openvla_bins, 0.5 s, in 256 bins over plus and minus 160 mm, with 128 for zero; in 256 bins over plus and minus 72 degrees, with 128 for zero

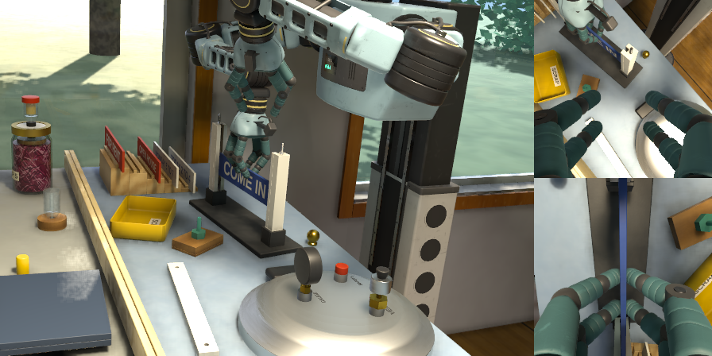R -47 -18 1446, -12 95 29, -84 6 -54, 0, tips 19 -7 130, 19 8 131, -19 7 130, -19 -8 130. L -9 -139 1181, 5 75 66, 95 17 -27, 43, tips 18 30 131, 19 -30 131, -19 -30 131, -19 30 131. Base. Camera 556, 8 -95 -30

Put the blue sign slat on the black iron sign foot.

126 148 135 128 128 128 0 128 128 128 128 128 128 128 128 128 128 128 128 128 128 128 128 128 128 99 128 128 128 128 128 128 128 128 128 128 128 128 128 128 128
